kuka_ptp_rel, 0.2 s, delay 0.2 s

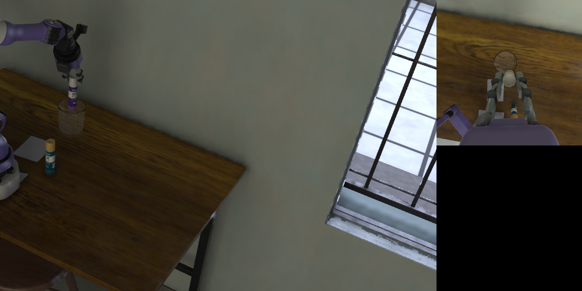R joints -20 -14 120 -24 51 164, 239 170 205, 23 36 -90, 85 -53 0, 23. Camera -65 -1358 1134, 38 73 -57, 92 -34 17

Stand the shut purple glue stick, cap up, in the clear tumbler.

PTP_REL {A1 -1.96, A2 4.10, A3 4.05, A4 3.02, A5 -8.07, A6 -1.92}
GRIP(1.0)
